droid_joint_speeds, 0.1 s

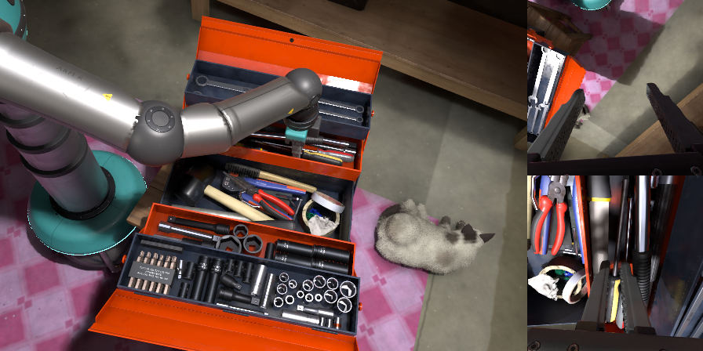R joints 66 41 -77 60 74 -70 54, 530 -287 128, 15 2 -99, 57 82 10, 13. L joints 110 37 -86 96 108 -104 62, 398 118 442, 0 0 -100, 0 100 0, 80. Torso joints 265. Camera 228 -680 897, 24 41 -88, 93 -35 9

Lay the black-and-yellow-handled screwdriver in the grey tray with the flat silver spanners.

[0.01, -0.01, 0.01, -0.04, 0.01, -0.01, -0.03, 1.00, 0.00, 0.00, 0.00, 0.00, 0.00, 0.00, 0.00, 0.00, 0.000]
